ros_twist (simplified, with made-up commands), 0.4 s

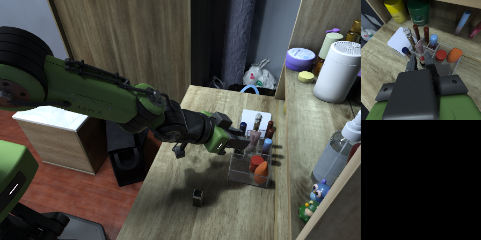R 608 352 66, 64 51 -57, 62 -78 0, 24. Camera 602 -91 516, -24 70 -67, 96 29 -3

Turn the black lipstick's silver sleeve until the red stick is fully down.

twist: {linear: {x: 0.000, y: -0.002, z: 0.001}, angular: {x: 0.01, y: 0.00, z: 0.54}}
gripper: {position: 0.024}
